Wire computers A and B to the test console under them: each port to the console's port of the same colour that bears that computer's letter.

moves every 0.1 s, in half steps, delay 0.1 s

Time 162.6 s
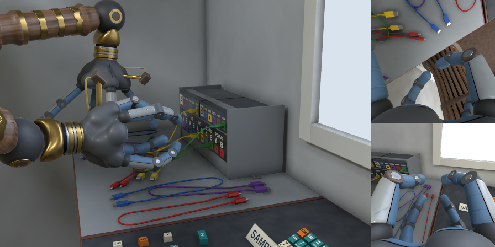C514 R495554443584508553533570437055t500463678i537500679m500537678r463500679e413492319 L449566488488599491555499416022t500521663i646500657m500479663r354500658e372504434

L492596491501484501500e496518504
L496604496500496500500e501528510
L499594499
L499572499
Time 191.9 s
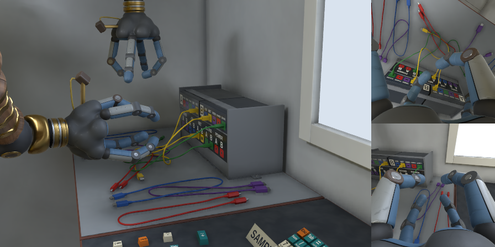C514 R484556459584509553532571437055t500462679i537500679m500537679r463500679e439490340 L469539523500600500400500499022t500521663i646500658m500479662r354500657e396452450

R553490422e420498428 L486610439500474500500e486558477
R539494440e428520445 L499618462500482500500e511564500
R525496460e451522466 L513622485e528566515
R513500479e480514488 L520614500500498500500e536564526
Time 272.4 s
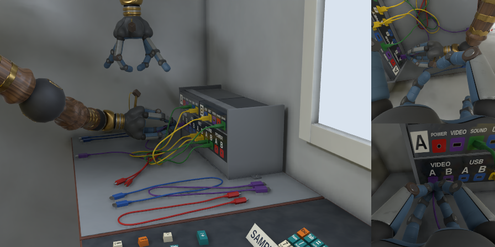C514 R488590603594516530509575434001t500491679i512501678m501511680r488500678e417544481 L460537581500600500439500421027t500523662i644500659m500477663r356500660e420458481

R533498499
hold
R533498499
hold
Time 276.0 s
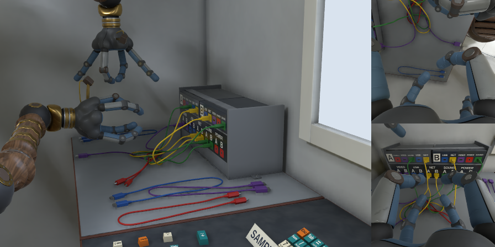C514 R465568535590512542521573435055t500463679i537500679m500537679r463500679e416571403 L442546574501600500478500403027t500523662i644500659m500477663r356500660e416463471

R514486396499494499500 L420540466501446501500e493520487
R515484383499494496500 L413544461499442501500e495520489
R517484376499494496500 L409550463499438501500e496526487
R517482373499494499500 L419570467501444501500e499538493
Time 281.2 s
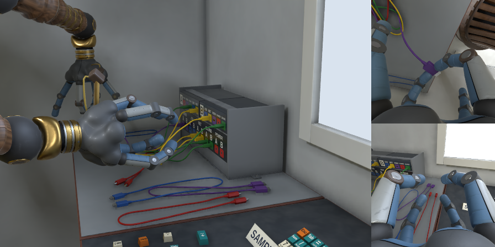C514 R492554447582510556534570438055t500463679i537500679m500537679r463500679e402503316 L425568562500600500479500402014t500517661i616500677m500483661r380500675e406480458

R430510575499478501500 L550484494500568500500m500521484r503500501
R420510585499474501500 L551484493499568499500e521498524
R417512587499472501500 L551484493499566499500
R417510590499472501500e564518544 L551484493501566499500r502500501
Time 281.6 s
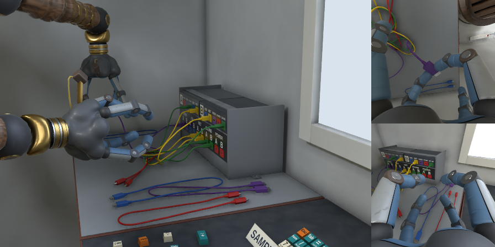C514 R475556465571511569544570444055t500463679i537500679m500537679r463500679e408506320 L437565561500600500433500426014t500517661i616500677m500483661r383500677e407482458

R417512590497472503500e570520552 L551484493501568499500
R416512589497470503500e579514563 L550484491499568499500
R417512587497470503500e583514570 L548484493499566499500
R419512589499472501500 L550484494500566500500
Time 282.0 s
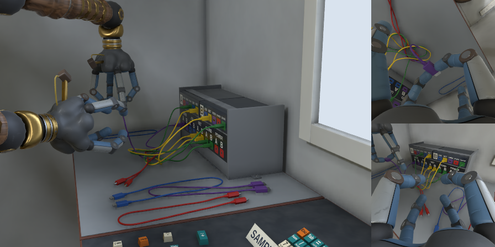C514 R457558486555514582554569452055t500463679i537500679m500537679r463500679e419510328 L448561560500600500405500469014t500517661i616500677m500483661r385500677e409481460

R417510590499472501500 L550484494500568500500
R419510589497472503500 L544488497500564497500e525498534
R428510578497474503500 L517510512500550497500e525502534
R438508565499478501500 L491532528501532499500
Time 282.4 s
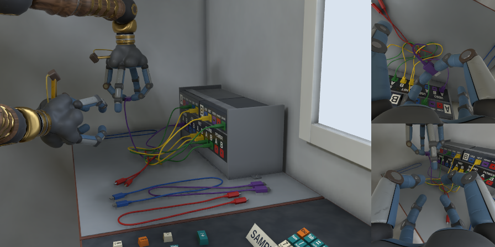C514 R439560507537516591562570463055t500463679i537500679m500537679r463500679e434514342 L458558560500600500402500517014t500517661i616500677m500483661r385500677e411481463

R452506548499484501500 L478536529500514500500
R468504530499490501500 L478528521500504500500
R484504512500494500500 L486516508
hold
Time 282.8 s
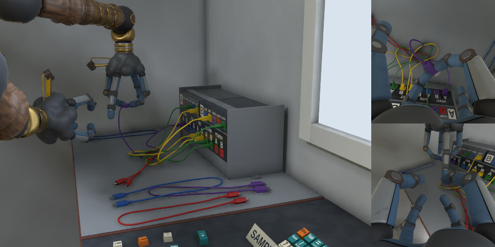C514 R429561517527517595564570468055t500463679i537500679m500537679r463500679e442516354 L454565566500600500404500528014t500517661i616500677m500483661r385500677e413485467

hold
hold
hold
hold
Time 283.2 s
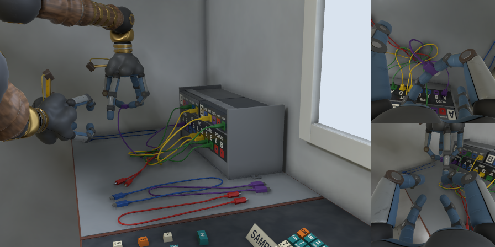C514 R429562517527517595565570469055t500463679i537500679m500537679r463500679e443516355 L454565565500600500404500528014t500517661i616500677m500483661r385500677e413486467

R513494499 Lt500489492m500518487
R527486502 L497500497t500491494m500515490
R541476505 Lt500492495m500513491
R552470514e535464533 Lt500493495m500511492
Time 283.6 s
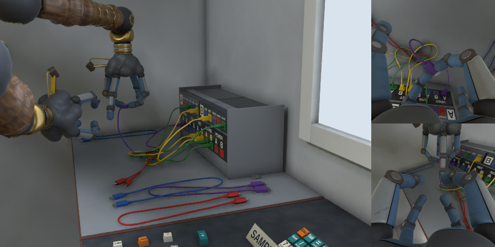C514 R433559518527517595565570469055t500463679i537500679m500537679r463500679e444514355 L454565566500600500404500527014t500517661i616500677m500483661r385500677e413486467

R551478545e551474568 Lt500494496m500510493
R544488580e566490609 Lm500509494
R541496613e572498644 Lt500495496
R537500628t500503500i497500500m500498500r503500500e566502658 Lt500495497
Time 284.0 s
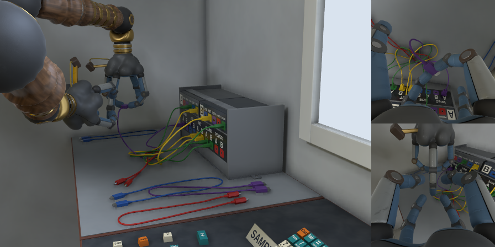C514 R444555531526517595565570469055t500463679i537500679m500537679r463500679e451509364 L454565566500600500404500527015t500517661i616500677m500483661r385500677e413486467

R525506604t500505500i495500500m500495500r506500500 Lm500508495
R516512565t500505500i495500500
R509520536t500505500i495500500m500495500r506500500
R505530523t500505500i495500500m500495500r506500500
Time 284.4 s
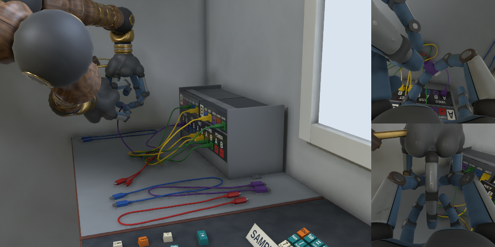C514 R450556551526517595565570469046t500468679i533500679m500533679r468500679e460511386 L454566566500600500404500528015t500518662i616500677m500483662r385500677e413486467

R504532516t500505500i495500500m500495500r506500500
R504528513t500505500i494500500m500495500r506500500
R501520510t500505500i494500500m500495500r506500500 Lm500507495
R500512506t500505500i494500500m500495500r506500500
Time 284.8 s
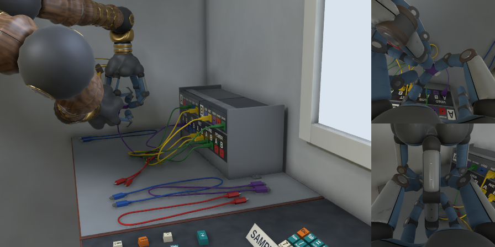C514 R451562555527517595565570469034t500474679i527500679m500528679r475500679e459516391 L454565566500600500404500527015t500518662i616500677m500483662r385500677e413486467

R500504500t500505500i494500500m500495500r506500500
R500500497t500505500i494500500m500495500r507500499 L499498496
R500498497t500505500i494500499m500494500r507500499
R500498497t500505500i494500499m500494500r506500499 L500498497
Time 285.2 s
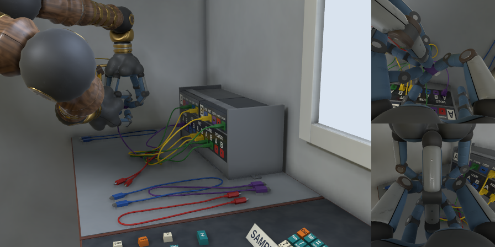C514 R451563556527517595565570469022t500481679i520500679m500522679r482500679e459517392 L454565566500600500404500527015t500517662i616500677m500483662r385500677e413486467

Rt500505500i494500500m500494500r505500500 L499498499
R500498500t500505500i495500500m500494500r505500500 L499496499
Rt500505500i495500500m500494500r505500500
R501498501t500505499i494500499m500494499r501500499 L499498496t500496497m500506496
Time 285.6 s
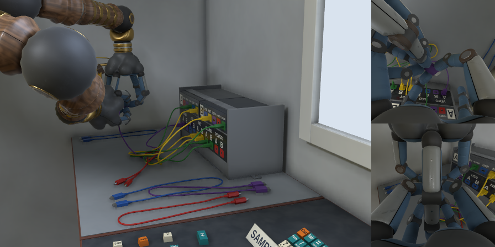C514 R452562557527517595565570469009t500487679i513500679m500515680r487500680e459517392 L454565566500600500404500527015t500517662i616500677m499483662r385500677e413485467

R500500503t500506500i494500500m500493499 L499498496t500499499m501502499
R500500503t500506500i493500500m500493499 Lt500501500m501500500
R501500501t500507499i498500498m501498498 L500498494t500501500m502499500
R500498500t500505497i493500496m501492496r506499498 L499496496t500502500m501498500
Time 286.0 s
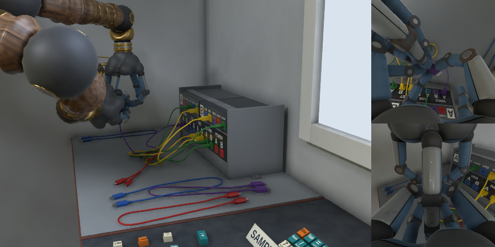C514 R452562557527517595565570469002t500490681i510500681m499512681r487501679e460516393 L454564566500600500404500527017t500519662i616500677m499482662r385500677e413485467

Rt500509495i487500493m501486493r512499495 Lt500502499m501498499
R499498496t500512492i481499490m501479489r517499491 L499496499t500503500m501497499
Rt500514492i480500488m500479488r517500490 L501486504i502500499r498500499
Ri481500489 L503476511t500502501i516500491m500497501r484500491
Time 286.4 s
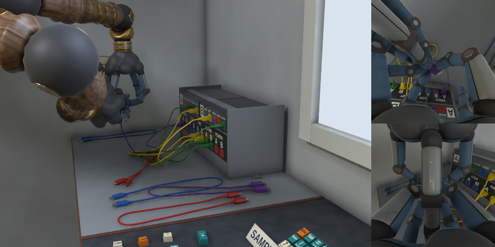C514 R452561558527517595565570469001t500491680i509500680m500511681r489500679e460516393 L454563566500600500404500527023t500521662i616500677m500479661r385500677e413485467

L505464517i520500489r483500491e527476540
L505456523t500501501i520500488r483500490
L508440528i515500489r484500489
L509430533t500501500i510500492r487500490
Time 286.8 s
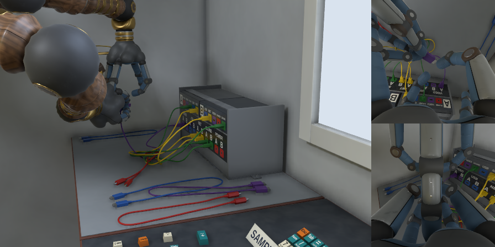C514 R452561558527517595565570469001t500491680i509500680m500511681r489500679e460516393 L455554571500600500404500527026t500523663i637500665m500477662r366500667e416480470

L509428533i505500496e531462556
L508434531i505500496r496500496e530462557
L507450524i503500497e527472554
L504466516r497500498e522478546
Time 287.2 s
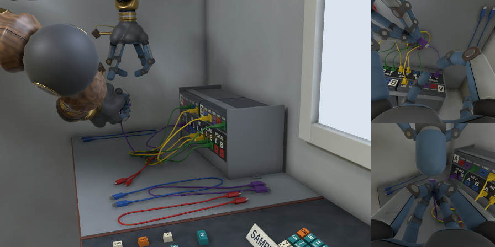C514 R452561558527517595565570469001t500491680i509500680m500511681r489500679e460515393 L457539578500600500404500527027t500524663i645500659m500477662r357500660e419472477

L501484507i502500498r495500496e516488534
Li504500496r497500497e514498529
hold
L499500496i504500496r499500499
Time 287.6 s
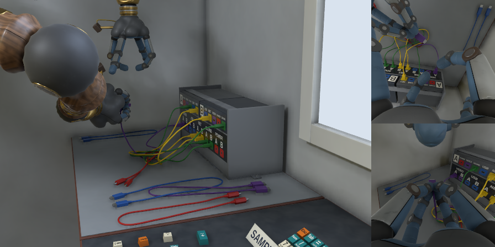C514 R452561558527517595565570469001t500491680i509500680m500511681r489500679e460516393 L458536580500600500404500527027t500524663i643500660m500477662r355500659e421469479

R499502499500502500500 L499498499i504500496
R500502508501514499500 L499486501
R500504520502528496500 L498472504500498500500
R498508530503542494500 L495458513500490500500r498500498
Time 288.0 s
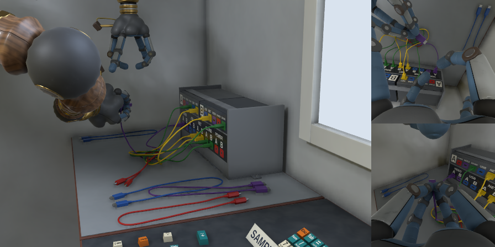C514 R453561559533516593563569465001t500491680i509500680m500511681r489500679e460517396 L458534581500600500404500527027t500524663i643500660m500477662r355500659e421469479

R498510538504554493500e465592631 L495448518500482500500t500499500i503500497m500501500r499500499
R498510541503558492500 L495454521500468500500t500499499i502500498m500502499
R498510538503558492500 L495466521500456500500t500499500i503500497m500500501
R499510537504558493500 L497480517500452500500t500499499i503500497m500502499e520494550
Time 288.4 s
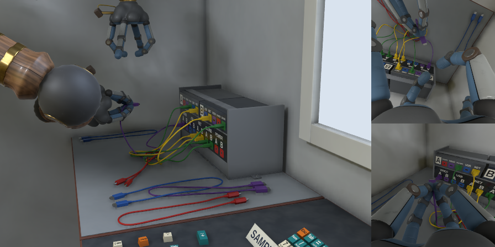C514 R454563568566512574550567445001t500491680i509500680m500511681r489500679e454532417 L457524585500600500400500509025t500523662i642500661m500478662r356500659e422464483

R501510535504554493500e415574651 L498490516500452500500t500497498i501500499m500505497r501500501e519496546
R502508537504552493500e398572639 L497496514500454500500t500499500i504500497m500501499r498500498e517500544
R518510539504548493500e393562625 L495498513500454500500t500498499i502500498m500503498r500500499e517504544
R533516537503542494500e407532620 L495500513500452500500t500501502i505500496m500497503r497500497e517506544
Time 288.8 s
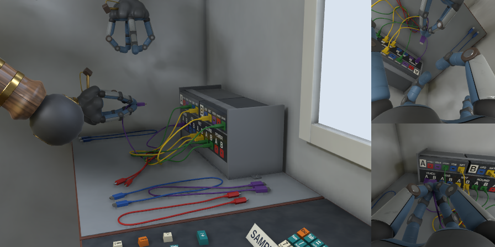C514 R456564576590507544528567431001t500491680i509500680m500511681r489500679e438549444 L457522590500600500404500473021t500521661i643500661m500480661r356500660e424463487

R550516532502532496500e441498603 L497502514500448500500m500498502r495500496e519508546
R566512528502516496500 L498502516500444500500r495500496e519510548
R574508523 L498500513500448500500e517506547
R573506519 L498498510500456500500e516502546
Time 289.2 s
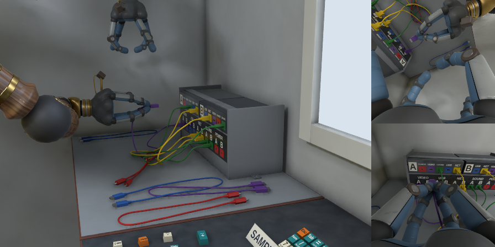C514 R469568583597504525517567428001t500491680i509500680m500511681r489500679e426552461 L456522594500600500423500437023t500522663i646500658m500479662r354500658e425465490

R562504515 L497498506500472500500e515504541
R546502511 L496500501501488499500
R528502506
Lr498500498
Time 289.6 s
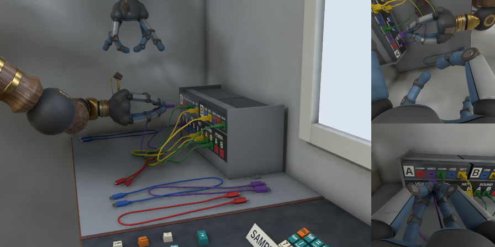C514 R481569586597504526517567428001t500491680i509500680m500511681r489500679e428548464 L456522595500600500435500424023t500522663i646500658m500479662r355500659e426466492

R503498497
hold
hold
hold
R513500502e494496531
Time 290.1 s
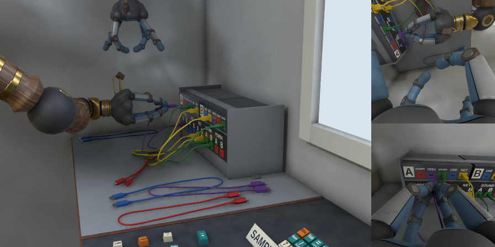C514 R482569587596504526517567428001t500491680i509500680m500511681r489500679e428548464 L456522595501600500435500424023t500522663i646500658m500479662r356500659e426466492

R528500506501502501500
R534500509
R530500508
R517502503499500501500
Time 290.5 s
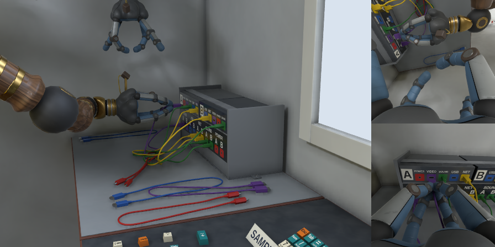C514 R487569588597504525516568428001t500491680i509500680m500511681r489500679e429547466 L456522595500600500435500424023t500522663i646500658m500479662r356500659e426467492

R511500500
R508498500
R510500499
R513500499
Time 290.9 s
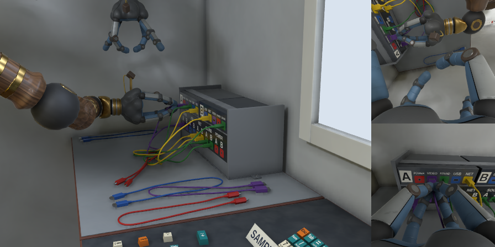C514 R490569590597505525515567428001t500491680i509500680m500511681r489500679e429546467 L456522595501600500435500424023t500522663i646500658m500479662r356500659e426466492

R513500499
R513500499
hold
hold
R514500497513500505500t500519488i474500482m500473482r524500484
